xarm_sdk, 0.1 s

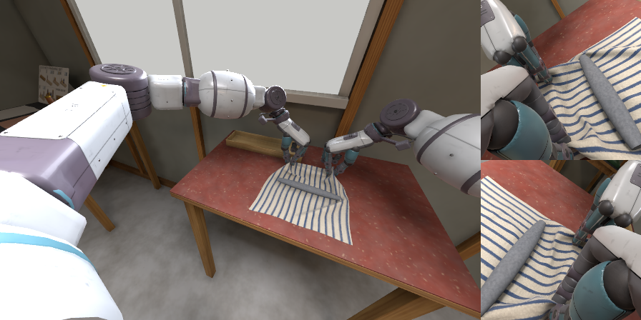R 822 58 905, -1 0 -100, -18 98 0, 0, tips 21 46 153, 25 64 155, 9 55 86. L 796 205 905, 0 0 -100, -23 97 0, 0, tips 21 -45 154, 26 -63 155, 9 -56 79. Base. Camera 232 51 1313, 65 47 -60, 59 -81 0
right.set_servo_cartesian([821.9, 58.3, 905.3, 180.0, -0.3, -169.7])
right.set_gripper_position(0)
right.move_thumb(21.2, 45.6, 152.9)
right.move_index(25.1, 64.1, 154.7)
right.move_middle(8.9, 54.6, 86.4)
left.set_servo_cartesian([795.7, 205.0, 905.0, 179.9, -0.1, -166.8])
left.set_gripper_position(0)
left.move_thumb(20.9, -44.7, 154.4)
left.move_index(26.1, -63.4, 154.8)
left.move_middle(8.6, -55.9, 78.6)
base.move(0.0, 0.0, 0.0)

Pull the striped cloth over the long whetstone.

right.set_servo_cartesian([808.6, 56.1, 920.3, 179.9, -0.4, -169.7])
right.move_thumb(22.9, 60.5, 148.1)
right.move_index(27.2, 50.6, 149.6)
right.move_middle(8.9, 54.6, 82.4)
left.set_servo_cartesian([783.8, 202.6, 920.0, 179.9, -0.2, -166.9])
left.move_thumb(22.6, -65.2, 147.9)
left.move_index(28.2, -47.0, 148.6)
left.move_middle(8.6, -56.1, 78.7)
base.move(0.0, -0.1, 0.0)
